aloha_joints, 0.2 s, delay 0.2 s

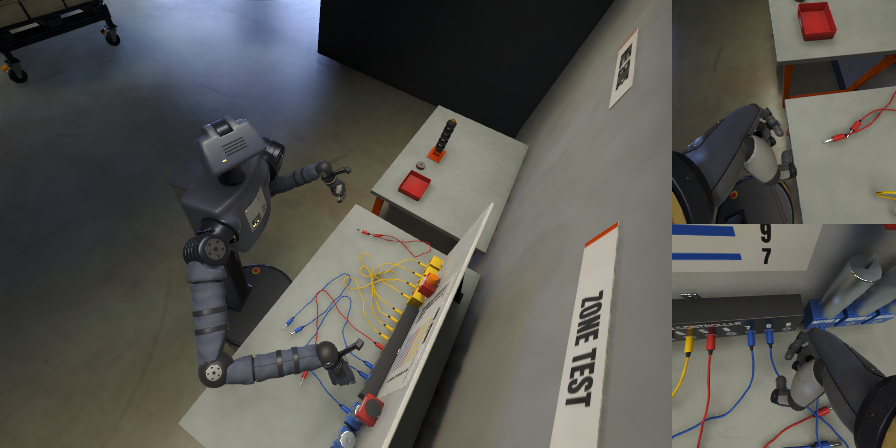R joints 46 56 -54 93 55 -67 88, 581 -318 118, 2 50 -86, 66 -66 -37, 16, tips 17 25 107, 17 68 107, 6 43 74, -10 40 66, -22 39 59. L joints -14 13 28 138 16 -103 86, 364 375 139, 44 -42 -79, -9 -90 43, 14, tips 17 -27 107, 17 -67 108, 6 -44 74, -10 -40 66, -21 -39 59. Torso joints 813. Base. Camera 482 -579 1311, -8 57 -82, 95 29 11
[-0.251, 0.233, 0.493, 2.416, 0.284, -1.794, 1.508, 0.14, 0.017, -0.027, 0.107, 0.017, -0.067, 0.108, 0.006, -0.044, 0.074, -0.010, -0.040, 0.066, -0.021, -0.039, 0.059, 0.799, 0.985, -0.939, 1.624, 0.959, -1.175, 1.528, 0.17, 0.017, 0.025, 0.107, 0.017, 0.068, 0.107, 0.006, 0.043, 0.074, -0.010, 0.040, 0.066, -0.022, 0.039, 0.059, 0.813, 0.000, 0.000, 0.000]

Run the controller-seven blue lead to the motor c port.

[-0.251, 0.233, 0.492, 2.416, 0.283, -1.794, 1.508, 0.14, 0.017, -0.026, 0.106, 0.017, -0.067, 0.108, 0.006, -0.044, 0.074, -0.010, -0.040, 0.066, -0.021, -0.039, 0.059, 0.819, 1.022, -0.945, 1.582, 1.193, -1.084, 0.895, 0.17, 0.017, 0.024, 0.107, 0.017, 0.068, 0.107, 0.006, 0.044, 0.073, -0.010, 0.040, 0.066, -0.021, 0.039, 0.059, 0.813, 0.000, 0.000, 0.000]
